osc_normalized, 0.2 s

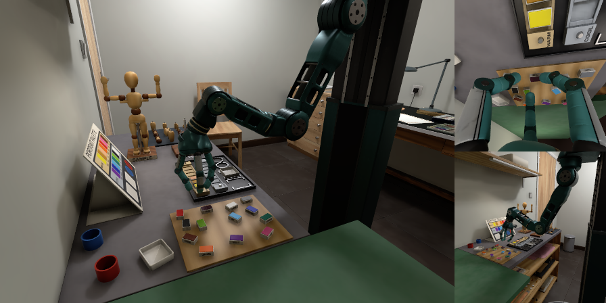R 539 -56 870, 9 27 -96, -67 73 14, 38, tips 0 -28 153, 24 14 152, -23 14 152. Base. Camera 795 501 1215, -50 -78 -37, -84 54 -1

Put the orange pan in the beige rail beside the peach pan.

[0.118, 0.281, -0.013, 0.028, -0.018, -0.069, 0.48, 0.000, 0.000, 0.000, 0.000, 0.000, 0.000, 0.000, 0.000, 0.000, 0.000, 0.000, 0.000]
